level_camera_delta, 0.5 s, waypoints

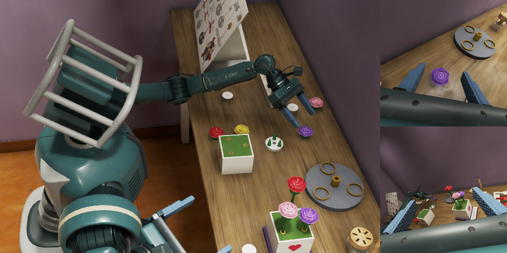R 33 805 518, 79 7 61, 58 22 -78, 110. L 360 1072 1089, 58 57 -58, -70 0 -71, 72. Base. Camera 1944, 0 71 70, 100 0 0

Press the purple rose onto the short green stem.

L512545490500499501460 B500500500
